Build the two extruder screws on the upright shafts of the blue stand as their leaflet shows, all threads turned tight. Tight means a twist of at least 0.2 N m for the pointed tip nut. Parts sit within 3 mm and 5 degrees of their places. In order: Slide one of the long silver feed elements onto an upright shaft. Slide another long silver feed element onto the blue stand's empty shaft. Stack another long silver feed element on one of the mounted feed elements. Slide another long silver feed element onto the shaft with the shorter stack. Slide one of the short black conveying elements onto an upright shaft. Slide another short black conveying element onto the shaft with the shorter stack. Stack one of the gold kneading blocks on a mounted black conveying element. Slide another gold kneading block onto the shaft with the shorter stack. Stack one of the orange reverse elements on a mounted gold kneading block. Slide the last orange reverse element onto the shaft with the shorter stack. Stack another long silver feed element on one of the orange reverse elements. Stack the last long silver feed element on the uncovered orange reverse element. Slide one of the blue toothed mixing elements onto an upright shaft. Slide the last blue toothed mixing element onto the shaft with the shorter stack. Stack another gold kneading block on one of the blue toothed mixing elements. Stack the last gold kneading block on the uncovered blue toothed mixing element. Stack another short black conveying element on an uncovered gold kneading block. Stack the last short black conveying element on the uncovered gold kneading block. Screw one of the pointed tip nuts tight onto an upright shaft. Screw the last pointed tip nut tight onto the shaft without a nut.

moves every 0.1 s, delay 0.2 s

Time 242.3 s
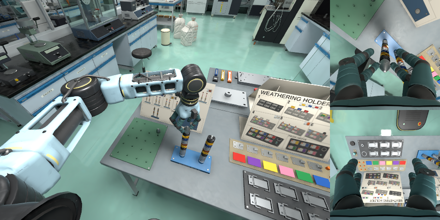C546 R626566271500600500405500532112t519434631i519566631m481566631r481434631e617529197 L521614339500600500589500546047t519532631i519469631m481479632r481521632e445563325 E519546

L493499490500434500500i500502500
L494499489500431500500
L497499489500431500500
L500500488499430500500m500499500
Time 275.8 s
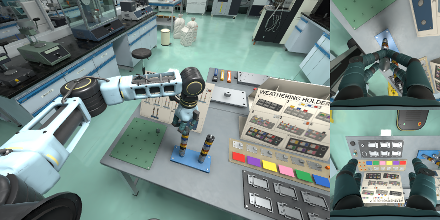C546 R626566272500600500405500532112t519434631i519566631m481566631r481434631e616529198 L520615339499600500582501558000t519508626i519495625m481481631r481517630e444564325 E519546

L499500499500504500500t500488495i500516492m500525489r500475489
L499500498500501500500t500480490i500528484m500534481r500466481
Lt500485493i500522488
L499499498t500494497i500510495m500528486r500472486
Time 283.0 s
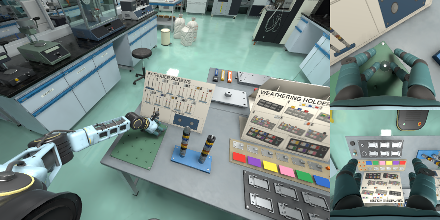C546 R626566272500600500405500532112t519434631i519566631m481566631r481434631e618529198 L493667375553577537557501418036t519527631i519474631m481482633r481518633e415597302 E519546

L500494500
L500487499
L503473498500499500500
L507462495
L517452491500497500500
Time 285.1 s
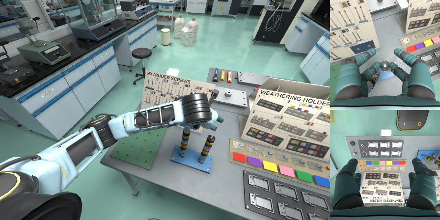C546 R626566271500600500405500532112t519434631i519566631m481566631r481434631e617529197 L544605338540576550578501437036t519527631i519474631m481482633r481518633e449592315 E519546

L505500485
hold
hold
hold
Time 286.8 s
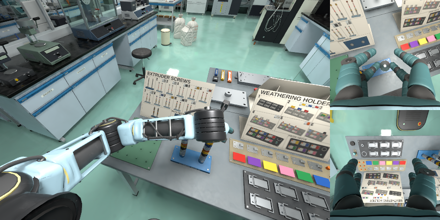C546 R626566272500600500405500532112t519434631i519566631m481566631r481434631e617529198 L548607329539576551579500439036t519527631i519474631m481482633r481518633e456594313 E519546

L499506499
L498505500
L498503500
hold
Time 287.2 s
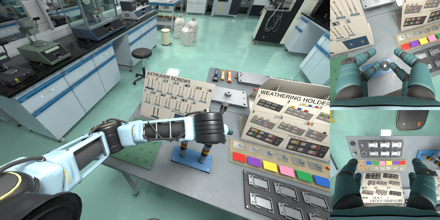C546 R626566272500600500405500532112t519434631i519566631m481566631r481434631e617529198 L548609329539576551579500439036t519527631i519474631m481482633r481518633e456595312 E519546

L498502500
hold
hold
L500502500494513506500
L502502501489528512500
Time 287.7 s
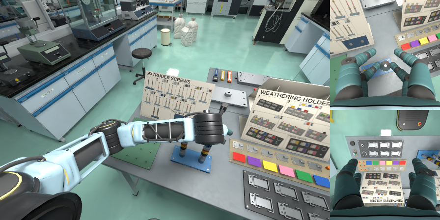C546 R626566272500600500405500532112t519434631i519566631m481566631r481434631e617529198 L548609329540576551579500439036t519527631i519474631m481482633r481519633e455595312 E519546

L503503500487546517500
L504502498489557519500
L503502495492564520500m500503498r500495498
L503502493496566521500m500502498r500494497
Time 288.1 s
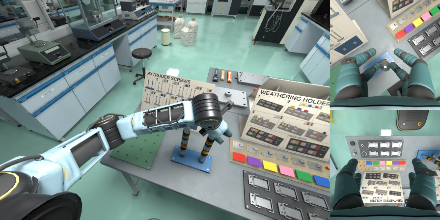C546 R626566272500600500405500532112t519434631i519566631m481566631r481434631e617529198 L549611329541588526550502414037t519527631i519474631m481483633r481519633e455592315 E519546

L501501491501567521500r500493497
L499501490505567521500m500504497r500490496
L497501490510566519500m500507497r500488496
L494501491513566516500m500511496r500487495e525473499
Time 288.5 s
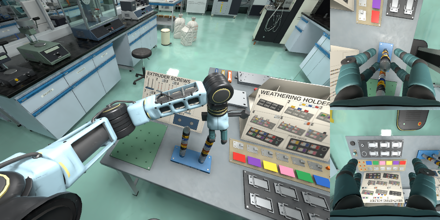C546 R626566272500600500405500532112t519434631i519566631m481566631r481434631e617529197 L550612325522597495470502405037t519527631i519474631m481481632r481519632e463581318 E519546

L491500492511567510500e511480501
L489499494506569504500e499486504
L488498497502569501500m500505500r500496500
L487498500500570500500m500508499r500494499
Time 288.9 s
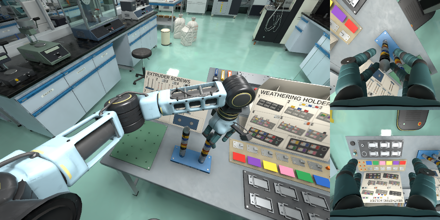C546 R626566272500600500405500532112t519434631i519566631m481566631r481434631e617529198 L548613323501600500408500460037t519527631i519474631m481481631r481518631e472572318 E519546

L488498502500569500500m500509499r500492498
L489499504500570500500m500511498r500489497
L490499506500570500500m500513496r500487496
L491499507500569500500m500514496r500487495
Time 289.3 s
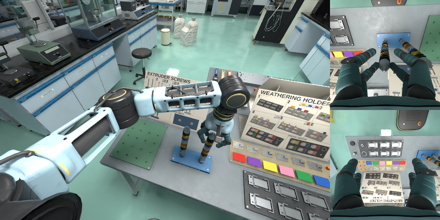C546 R626566271500600500405500532112t519434631i519566631m481566631r481434631e617529197 L544613323501600500411501546037t519527631i519474631m481480633r481518632e468570320 E519546

L494499509501569501500
L496499509501569500500e499490502
L498499509501570500500e501491501
L500499510500570500500e503492500
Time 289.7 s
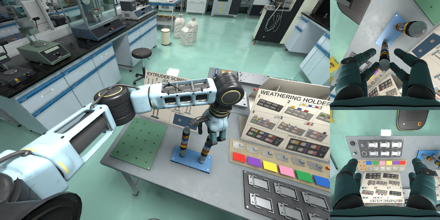C546 R626566271500600500405500532112t519434631i519566631m481566631r481434631e617529197 L542613326500600500479500598037t519527631i519474631m481481633r481517632e465568321 E519546

L502499509500570500500e506493499
L504499508500568500500e507493498
L505499506501562499500e508495498
L505499504501552499500e507496498
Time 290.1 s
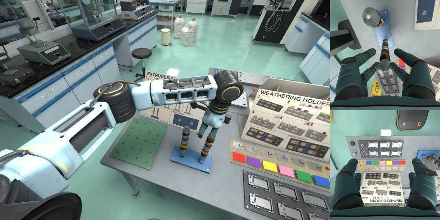C546 R626566271500600500405500532112t519434631i519566631m481566631r481434631e617529197 L542613330499600499563501578037t519527631i519474631m481482633r481518632e466565321 E519546

L503499502501533499500e505496499
L500499501500516500500
hold
hold
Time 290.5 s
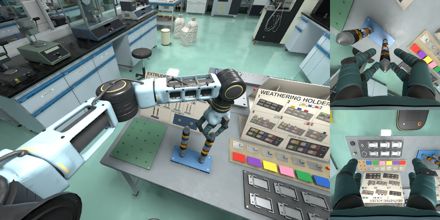C546 R626566272500600500405500532112t519434631i519566631m481566631r481434631e617529198 L545613331499600500595501531037t519527631i519474631m481482633r481519632e469563321 E519546

hold
L498499500501498499500m500502499r500497499
L497499500500494499500m500501500r500499500
L495499499500483499500t500501500i500499500m500499500r500501500
L494499497500469500500t500504500i500496500m500497500r500503500
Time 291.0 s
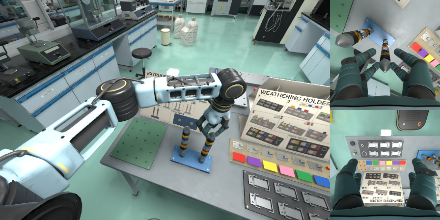C546 R626566272500600500405500532112t519434631i519566631m481566631r481434631e617528198 L545613331499600500596501529037t519527631i519474631m481482633r481519632e469562321 E519546

L493500495500453500500t500506500i500494500m500495499r500505499
L492500492500441500500t500504500m500487499r500512499
L492499491500434500500t500501500i500499500m500489499r500510499
L494499489500431500500t500499500m500493499r500506499e497505500
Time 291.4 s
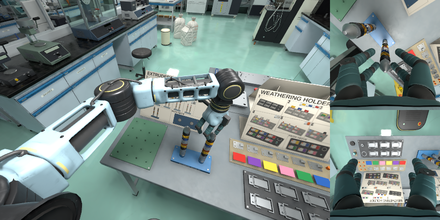C546 R626566271500600500405500532112t519434631i519566631m481566631r481434631e617529197 L543612331500600500580500560043t519530631i519471631m481479633r481522632e467564321 E519546

L497499488499430500500m500498499e501505499
L499500488499430500500e501504499
L501500489499430500500
L503500490500431500500r500499500
